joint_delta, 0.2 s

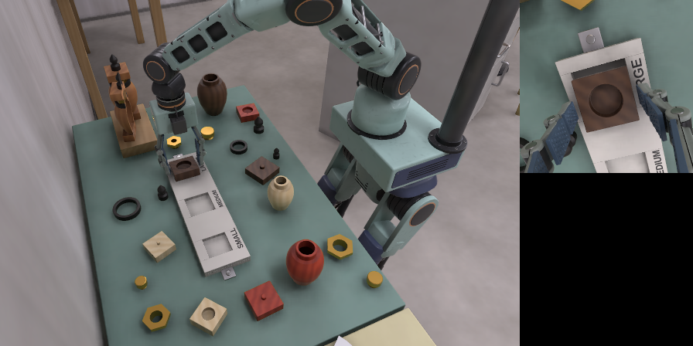R joints -19 43 -47 101 39 54 45, 514 -132 956, 0 1 -100, -100 0 0, 76. Torso joints 401. Base. Camera 633 652 1673, -28 -65 -70, -92 40 0

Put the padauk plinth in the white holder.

R492481489507486510504493 B500500500
